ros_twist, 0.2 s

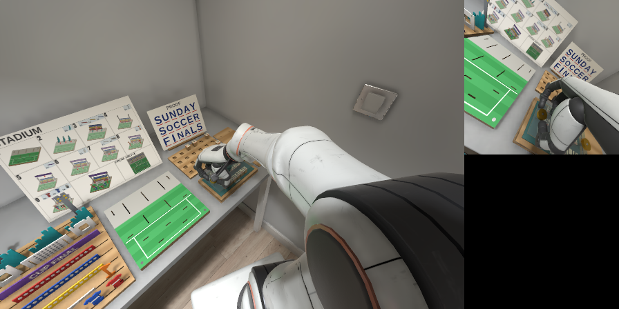R 473 8 41, 0 0 -100, 92 40 0, 13, tips 16 42 155, 34 90 157, 9 63 98, -14 59 88, -31 58 80. Camera 16 125 637, 66 -27 -70, -38 -92 0

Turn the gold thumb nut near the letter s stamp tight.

twist: {linear: {x: 0.000, y: 0.000, z: 0.000}, angular: {x: 0.00, y: 0.00, z: 0.00}}
gripper: {position: 0.003}
thumb: {thumb_x: -0.016, thumb_y: 0.024, thumb_z: 0.001}
index: {index_x: 0.013, index_y: -0.016, index_z: 0.001}
middle: {middle_x: 0.000, middle_y: 0.000, middle_z: 0.000}
ring: {ring_x: 0.000, ring_y: 0.000, ring_z: 0.000}
little: {little_x: 0.000, little_y: 0.000, little_z: 0.000}
